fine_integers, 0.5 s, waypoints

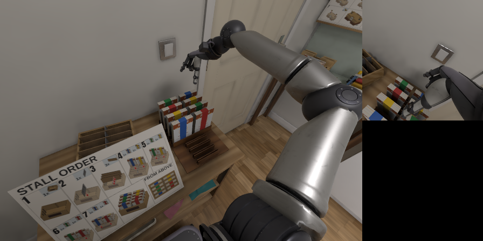R 548 -304 341, -1 40 -92, 100 2 0, 59, tips 12 -10 103, 13 87 104, 5 36 66, -8 34 55. Base. Head -29 49. Camera 119 -40 650, 58 -32 -75, -48 -88 0
54806,-30421,34117,-19679,-20169,-4143,5882,1246,-993,10340,1286,8730,10439,532,3567,6560,-814,3385,5541,0,0,0,-4998,8493

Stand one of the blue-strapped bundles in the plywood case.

53042,-28806,30547,-19742,-20140,-4098,3263,1261,1032,10468,1253,7073,10583,525,3656,6262,-815,3392,5469,1,12,0,-4994,8493
